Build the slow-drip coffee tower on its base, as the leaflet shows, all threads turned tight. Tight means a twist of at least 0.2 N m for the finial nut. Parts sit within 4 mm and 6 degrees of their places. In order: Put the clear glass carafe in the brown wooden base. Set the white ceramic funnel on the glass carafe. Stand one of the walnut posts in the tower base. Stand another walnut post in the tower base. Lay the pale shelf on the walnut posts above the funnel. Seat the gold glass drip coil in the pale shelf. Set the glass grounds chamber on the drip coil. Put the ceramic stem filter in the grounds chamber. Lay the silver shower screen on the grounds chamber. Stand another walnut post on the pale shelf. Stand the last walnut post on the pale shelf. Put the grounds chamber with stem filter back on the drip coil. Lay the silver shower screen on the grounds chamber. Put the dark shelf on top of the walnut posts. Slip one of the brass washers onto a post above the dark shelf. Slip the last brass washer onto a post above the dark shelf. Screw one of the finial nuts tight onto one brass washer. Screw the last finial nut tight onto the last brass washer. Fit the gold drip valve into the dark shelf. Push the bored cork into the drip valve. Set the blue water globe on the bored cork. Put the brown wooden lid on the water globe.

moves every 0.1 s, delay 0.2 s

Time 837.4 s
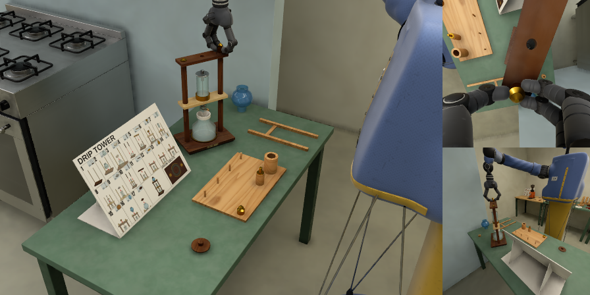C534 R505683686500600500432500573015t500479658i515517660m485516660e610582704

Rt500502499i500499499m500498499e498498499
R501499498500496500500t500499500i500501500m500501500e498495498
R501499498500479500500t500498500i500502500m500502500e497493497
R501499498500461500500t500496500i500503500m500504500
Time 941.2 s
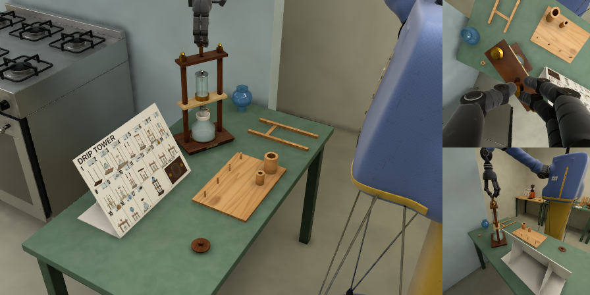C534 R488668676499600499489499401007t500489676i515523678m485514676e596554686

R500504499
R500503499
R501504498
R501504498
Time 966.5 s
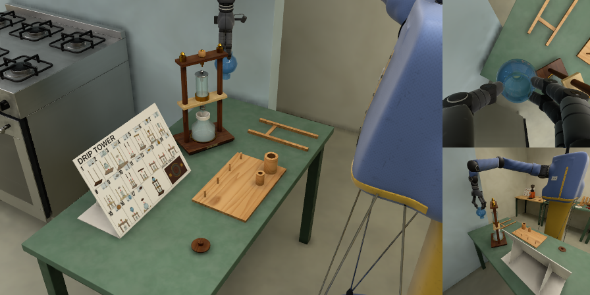C534 R509700731499600500494500400046t500466676i515535678m485534678e613589706

R480450475e478466480
R481451473e479468480
R482452471e480467478
R483453469e482470478
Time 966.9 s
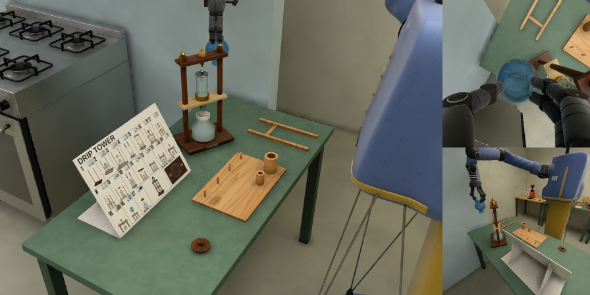C534 R500680721500600500494500400046t500466676i515535678m485534678e606573699

R484455466e483472478
R485457464e484469476
R487459460e486471477
R489462456e488475478
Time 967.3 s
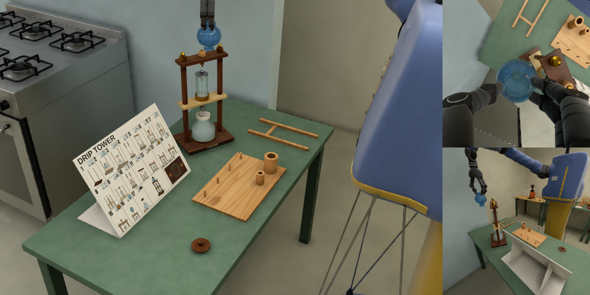C534 R492661709500600500494500400046t500466676i515535678m485534678e600559690

R491468453e490474477
R493475451e491478480
R496487456e494490489
R500499467e496501497
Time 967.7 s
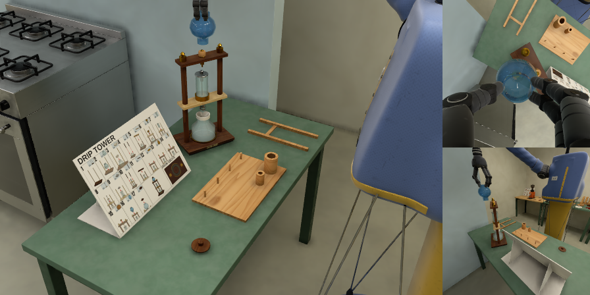C534 R488647693500600500494500400046t500466676i515535678m485534678e597545680

R501504481e497505501
R501502493499501500500e497504501
hold
R501497498
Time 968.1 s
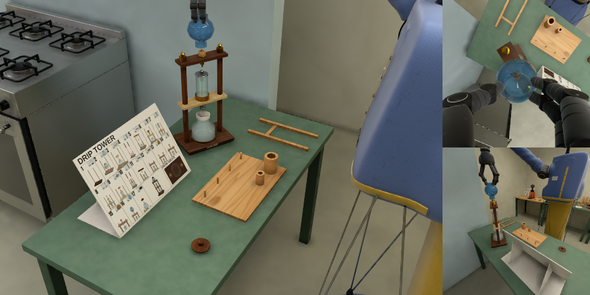C534 R486643677500600501494501400046t500466676i515535678m485534678e596542677

hold
hold
R501499498
R501501499
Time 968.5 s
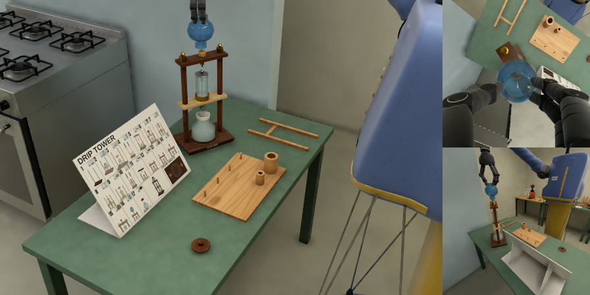C534 R486644677500600500493500400046t500466676i515535678m485534678e596542677

R501503499499500499500
R501503498
R501503498
R501503498
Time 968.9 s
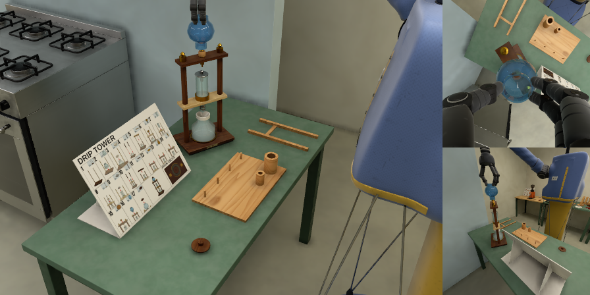C534 R486645677500600499493499400046t500466676i515535678m485534678e596543678

R501503498
R501503498
R501503498
R501503498
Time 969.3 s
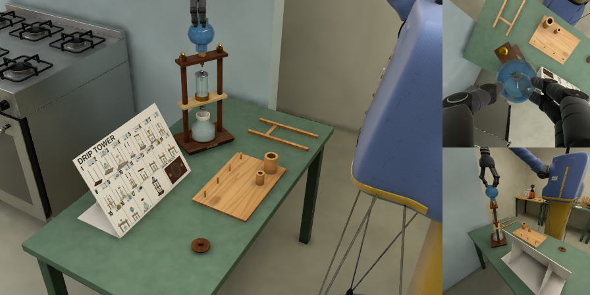C534 R487648677501600499493499400046t500466676i515535678m485534678e595544678

R500503498
R500504499
R501504498
R501503498
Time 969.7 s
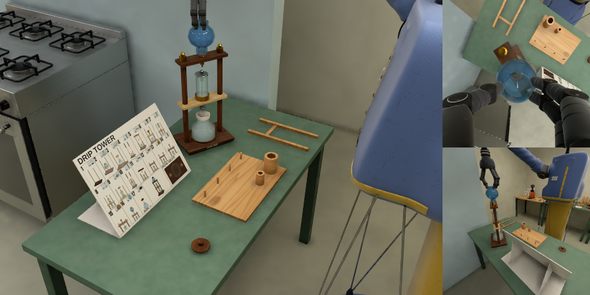C534 R487650677501600499493499400046t500466676i515535678m485534678e595545679

R501503498
R501503498
R501503498
R500503498
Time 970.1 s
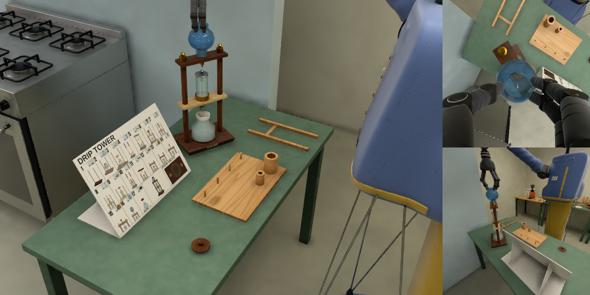C534 R487652677501600499493499400046t500466676i515535678m485534678e595547680

R501498498
hold
hold
hold
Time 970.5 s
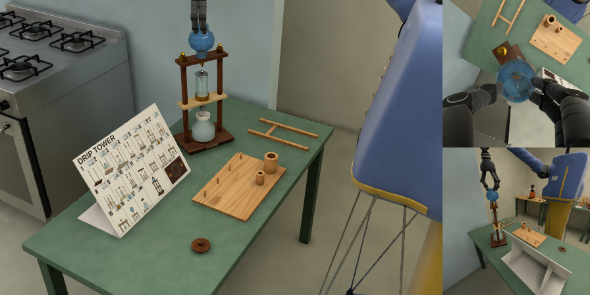C534 R487653677501600499493499400046t500466676i515535678m485534678e595547680

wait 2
Rt500515496
Rt500507498i500493498m500494499
Rt500499500i500501500m500501500
Rt500498500i500502500m500502500
Rt500498500i500503500m500503500
Rt500497500i500504500m500504500
Rt500491500i500508500m500509500
Rt500490500i500508500m500509500
hold
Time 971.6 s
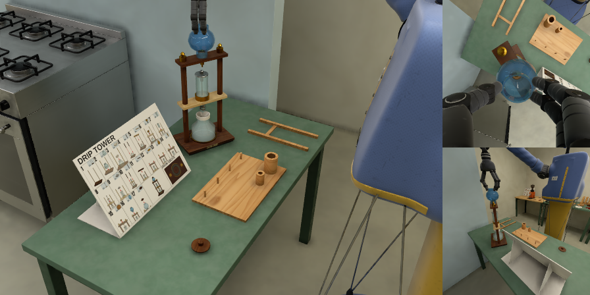C534 R487653677501600499493499400053t500462676i515539678m485538678e595547681

hold
hold
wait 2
R500492498
R500482498
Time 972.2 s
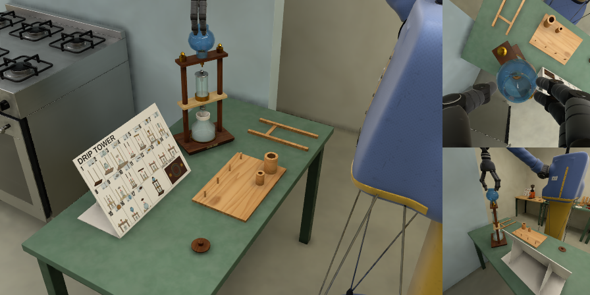C534 R487653677501600499493499400070t500453676i515546678m485545678e595547681

R500472495
R500467489e499483487
R500469476e498474479
R501475460e497477480
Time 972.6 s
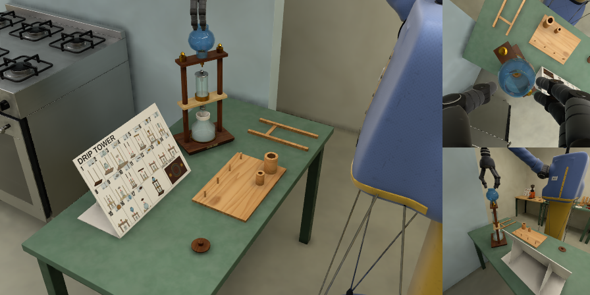C534 R487647676501600499493499400070t500453676i515546678m485545678e595544679

R502489450e496489488
R504503447e494500496
R504514448500499500500e491506499
R505520449e489509500
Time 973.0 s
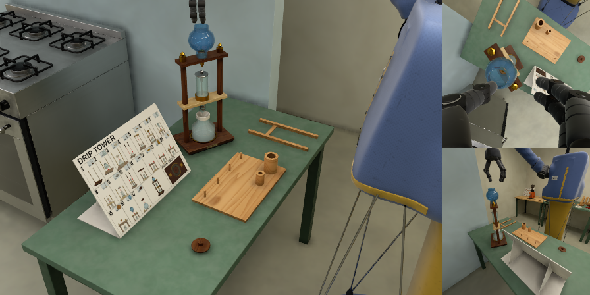C534 R487638662500600499493499400070t500453676i515546678m485545678e596535672

R505524450e487511501
R505526450e484513501
R505529451e482515501
R505530453499499500500e481516499
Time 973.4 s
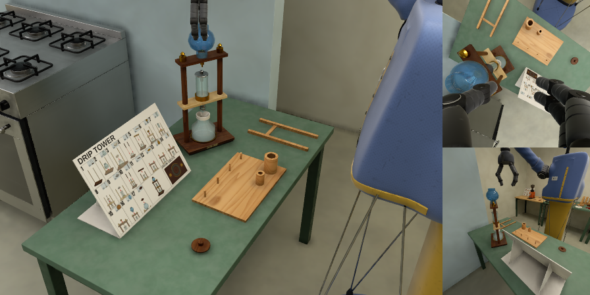C534 R489646640500600500494500400070t500453676i515546678m485545678e592537671

R505531454e479517498
R505532455e478518497
R505533455e475523498
R504533455e473528498
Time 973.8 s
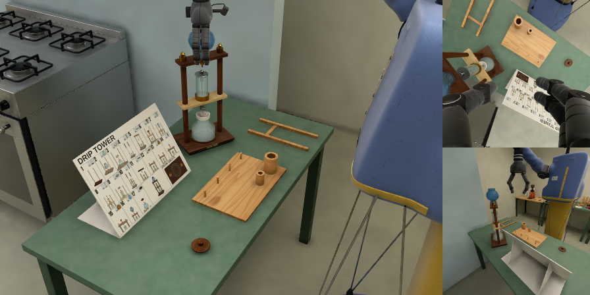C534 R491659621501600500495500400070t500453676i515546678m485545678e584542669

R504534456
R504534457
R504534456
R503535456
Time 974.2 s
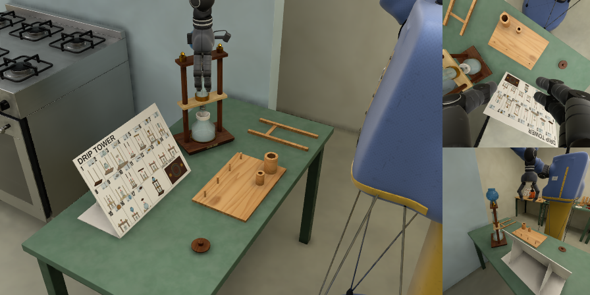C534 R492674602501600500495500400070t500453676i515546678m485545678e572551666

R503535457e470522482
R503535458
R502535457
R502536458
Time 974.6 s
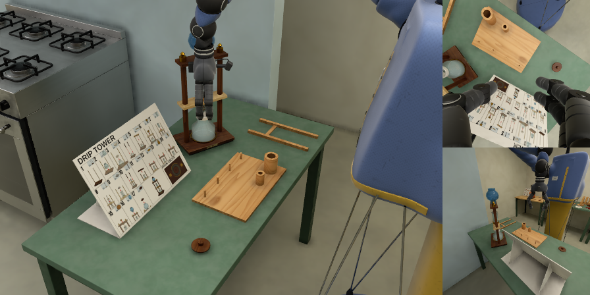C534 R494690584501600499495499400070t500453676i515546678m485545678e559560659

R502535458e470526474
R501535458500501501500
R500536457
R500536457
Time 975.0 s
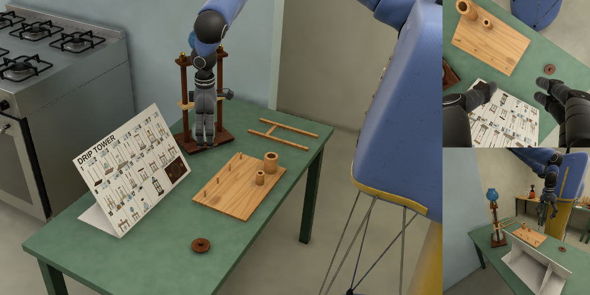C534 R494704569501600499495499400070t500453676i515546678m485545678e546571648

R499536458e474530467
R498536459500501501500e476529466
R498537460
R496538460500501501500
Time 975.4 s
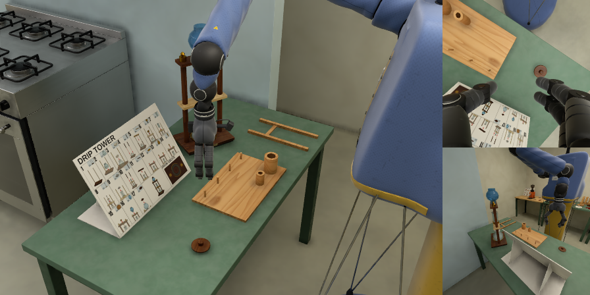C534 R494721549501600499494500400070t500453676i515546678m485545678e534583634

R495540462
R494542465e483535464
R494545472500500501500
R494548481
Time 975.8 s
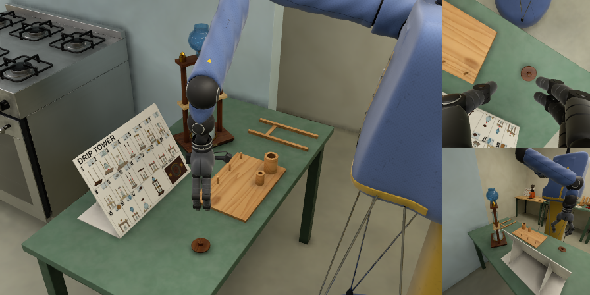C534 R492736534501600500492500400070t500453676i515546678m485545678e525597619

R496543489
R499534495e497527490
R500520499
R501507500500501501500
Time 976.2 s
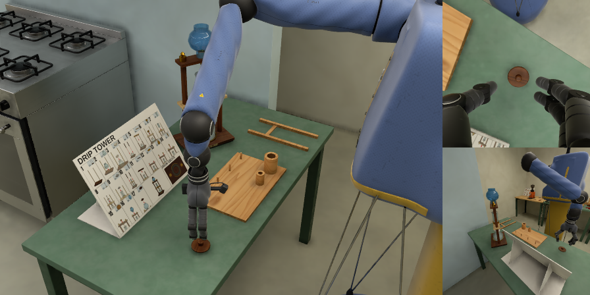C534 R489758523501600500492500400070t500453676i515546678m485545678e520613608

hold
R501499500
hold
hold
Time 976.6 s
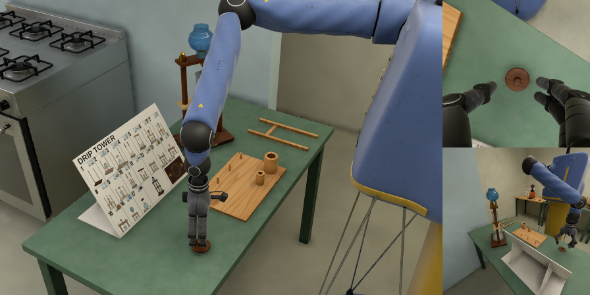C534 R489763523500600500491500400070t500453676i515546678m485545678e520616606

hold
R500499501
hold
hold
Rt500501500i500499500m500499500
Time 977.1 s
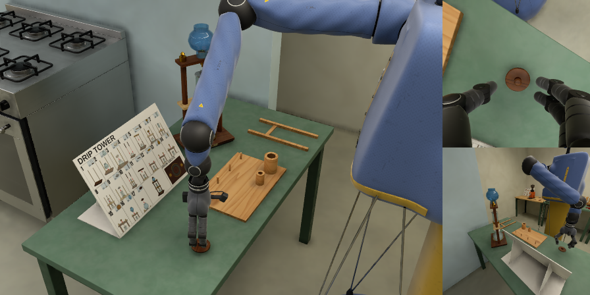C534 R489764523500600500491500400070t500453676i515546678m485545678e520616607

Rt500505500i500495500m500495500
hold
Rt500505500i500495500m500495500
Rt500505500i500495500m500495500
Rt500501500i500499500m500500501
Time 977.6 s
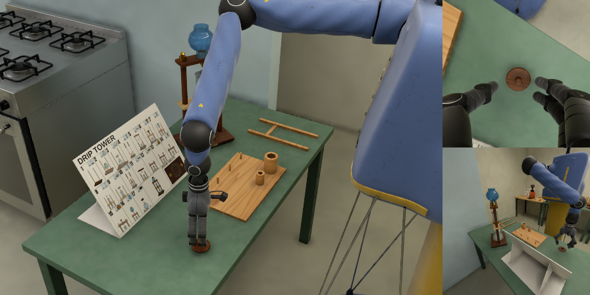C534 R489764523500600500491500400063t500457676i515542678m485542678e520616607

Rt500505499i500496499m500497500
Rt500502500i500497500m500497500
Rt500505499i500496499m500495499
Rt500499500i500500501m500499500
Rt500499500i500499500m500499500
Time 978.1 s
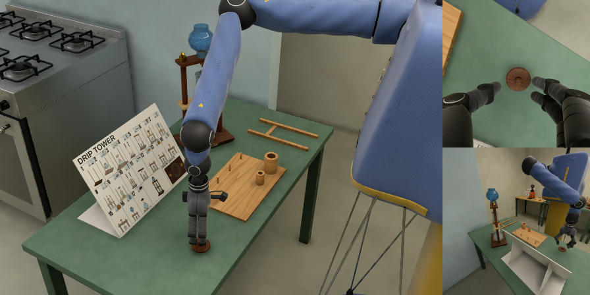C534 R489764523500600500491500400054t500462676i515538678m485538678e520616607

Ri500501500
Rt500500501
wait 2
Rt500501500i500499500
R501500499t500509500i500491500m500491500
R500502499t500512500i500488500m500488500
R500503498t500512500i500488500m500488500
R500504499t500502500i500499500m500499500e501514504
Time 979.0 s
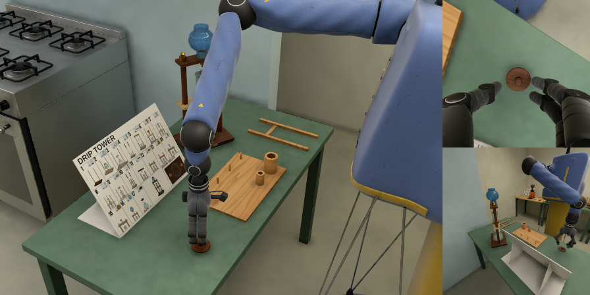C534 R489764523500600500491500400049t500464677i515535678m485535678e520617607

R501508499t500507498i500495499m500495499e502522507
R501511499t500502500i500499500m500499500e502523505
R501512499t500508498i500494499m500494499e501518501
R500510499t500511497i500491498m500491498
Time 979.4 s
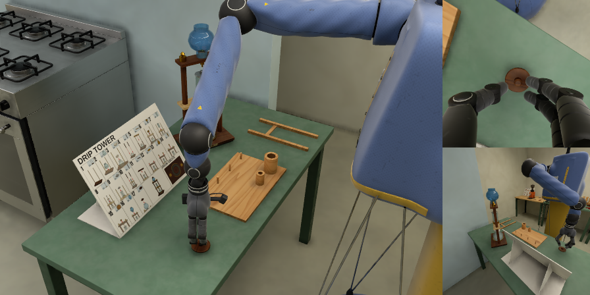C534 R489766523500600500491500400030t500474677i515527678m485526678e520622608

R501506499t500501500i500499500m500499500
Rt500503499i500497499m500497499
Rt500493502i500502501m500503501
Ri500501501m500502501
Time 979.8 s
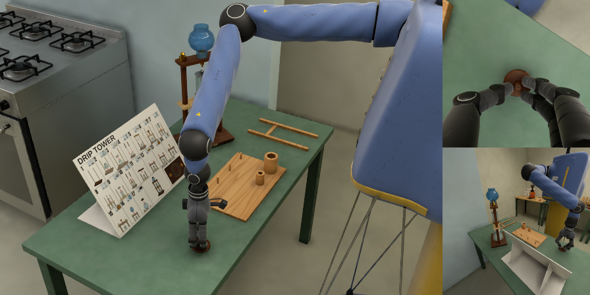C534 R489771523500600500491500400013t500484674i515519677m485518677e520627608

R501500500
R501501499t500498501i500501501e501507502
R501502499e502514504
R500503500e503516506
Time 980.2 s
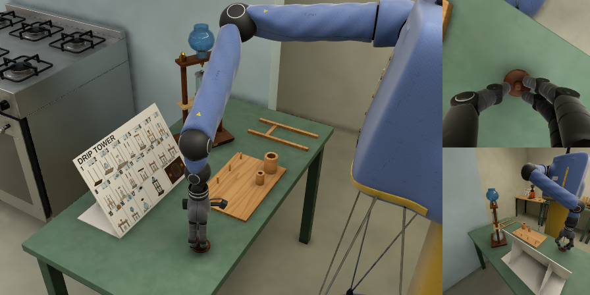C534 R489771523500600500491500400021t500478676i515521677m485521677e520627608

R500503500e503514506
R501503500e502512503
R501499500e500500500
hold
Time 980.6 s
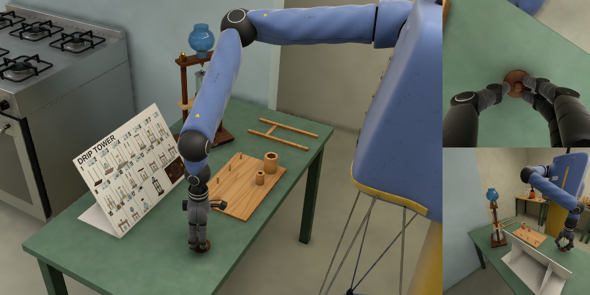C534 R489772523500600500491500400022t500477677i515521678m485521678e521632610

hold
hold
hold
hold
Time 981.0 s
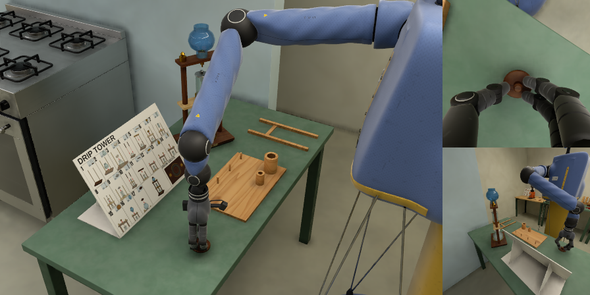C534 R489772523500600500491500400022t500477677i515522678m485521678e521632610

Rt500503500i500498500m500498500
Rt500505500i500495500m500496500
R501499499t500505500
Rt500499500i500495500m500496500
Ri500499500m500496500
R500500499m500496501
Ri500501500m500496500
R501500500m500495500
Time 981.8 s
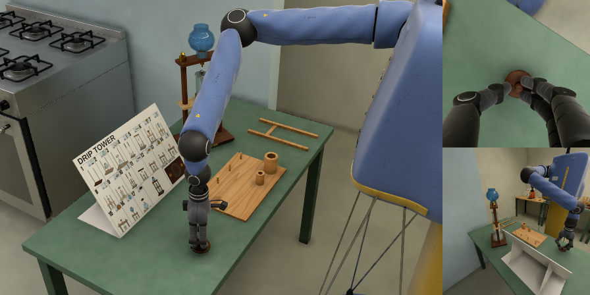C534 R489772523500600500491500400016t500478677i515517678m485516678e521631610

Rm500495500
Rm500495500
Rm500495500
Rt500503499i500499499m500499499
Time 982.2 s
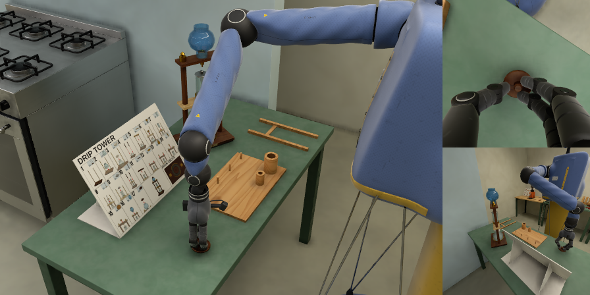C534 R489772523500600500491500400015t500477677i515517678m485511678e521632610

Rt500506498i500496499m500497498
hold
hold
R500492501
R499483504t500503499i500497499m500498499
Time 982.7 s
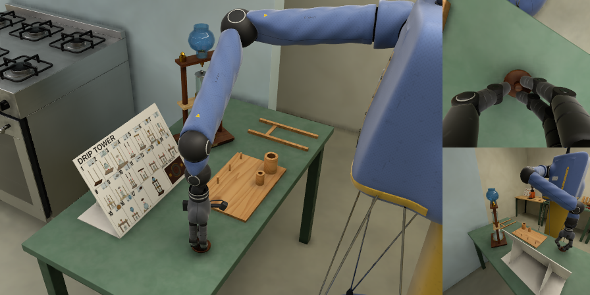C534 R489772523500600500491500400012t500478676i515516678m485510677e521632610

R496473514
R494467524i500498499m500499500
R492461533i500498499m500499500e508470530
R492459537t500503499e510466533
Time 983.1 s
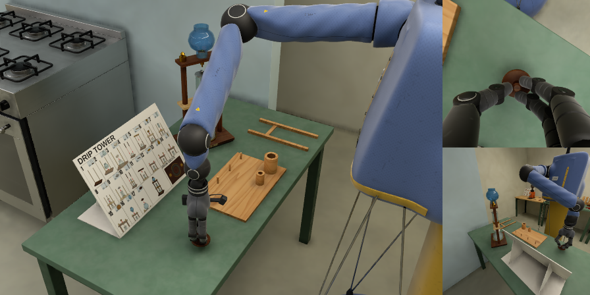C534 R488766526500600500491500400007t500482675i515514677m485508676e522627613

R492458538i500497499m500498499e513468534
R493458538t500504499m500497499e514469532
R494458538t500504499i500496499e515469530
R494456537t500504499e517467530
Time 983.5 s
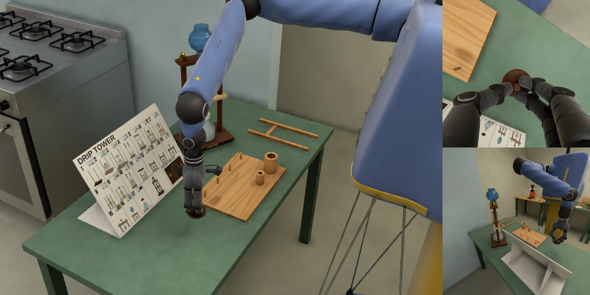C534 R485749541499600500491500400006t500482675i515514677m485508677e526613627

R496460537t500504499i500495499e518471528
R496457538
R497457538500500499500t500505498m500498500
R498458537i500494498
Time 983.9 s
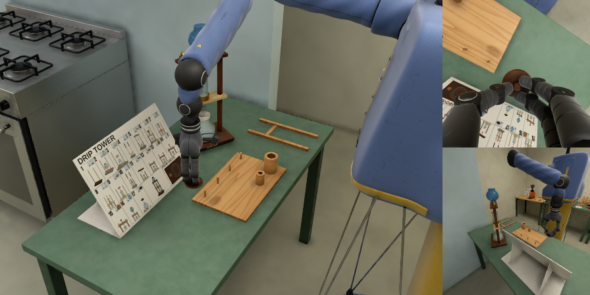C534 R482732558499600500491500400005t500483675i515514677m485506676e534599641

R498458536e522472523
R499457537e523470521
R500457537e524472521
R501457537e525474521
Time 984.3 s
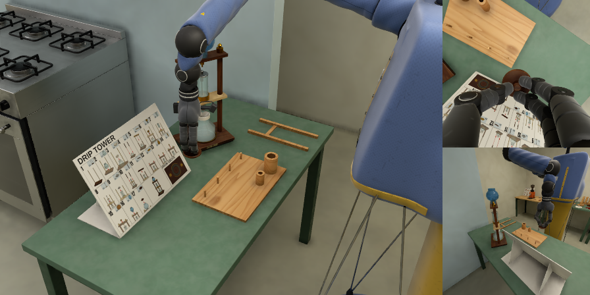C534 R481714574500600499491499400004t500483675i515514678m485505677e543587653

R502457537e525476519
R502458537e526477518
R502457537e526478517
R503457538e527474514
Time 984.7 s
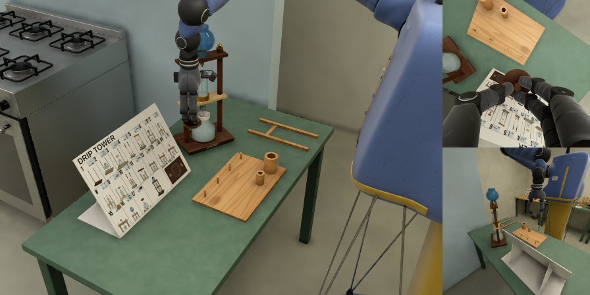C534 R481696591500600499491499400004t500483675i515514678m485505676e555575662

R504458537e528462506
R505459537t500504499m500499500e528463504
R506458538t500503499i500495498m500500501e528469506
R506459539e529466502
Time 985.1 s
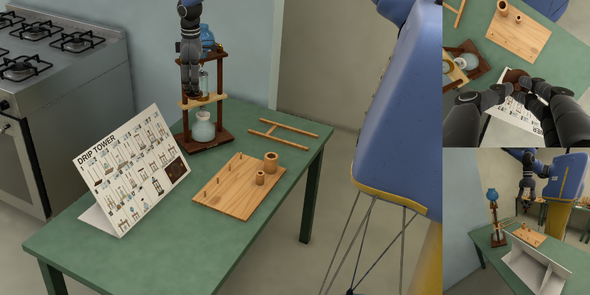C534 R482678608500600499491499400004t500483675i515514678m485505676e567561669

R506460541e528468500
R506461541t500503499m500500499e526477503
R506463542e523484505
R505464543501499500500t500504499m500499499e521487505
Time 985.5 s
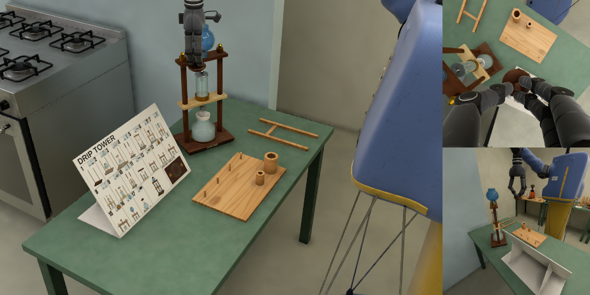C534 R485661625500600499491499400004t500483675i515514678m485506677e581547670

R505467545t500505499i500494498m500498500e518489504
R503470546i500493498e514491502
R501474549t500505498m500498499e509493501
R498479550t500506498m500497499e504497500
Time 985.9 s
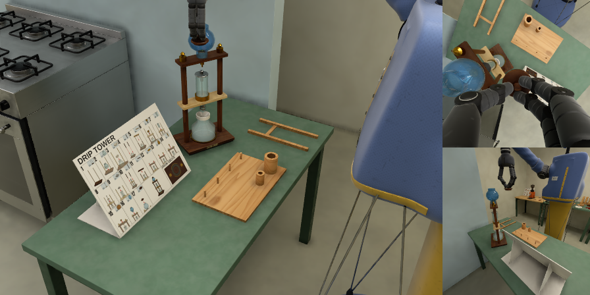C534 R487646644500600499492499400004t500483676i515514678m485505677e592540673

R495488551e498501500
R493498549i500492497e492506500
R493508536
R495514520501500500500
